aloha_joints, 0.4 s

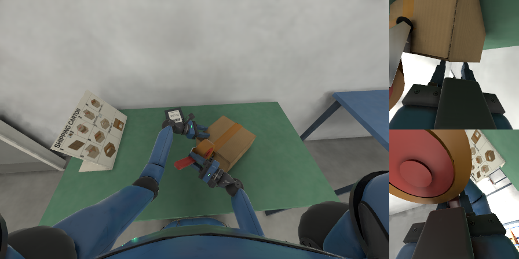R joints -9 -26 117 102 -44 26, 396 -8 222, 60 79 15, -37 43 -82, 27. L joints -14 26 69 62 -74 103, 591 -108 147, 9 -90 -43, 99 10 1, 40. Torso joints 680. Base. Camera 97 -3 819, 61 -5 -79, -7 -100 0
[-0.249, 0.450, 1.197, 1.077, -1.291, 1.796, 0.42, -0.160, -0.461, 2.038, 1.775, -0.772, 0.450, 0.29, 0.680, 0.000, 0.000, 0.000]

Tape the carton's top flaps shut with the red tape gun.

[-0.260, 0.457, 1.150, 1.039, -1.279, 1.786, 0.42, -0.061, -0.419, 2.020, 1.773, -0.836, 0.617, 0.00, 0.679, 0.000, 0.000, -0.001]
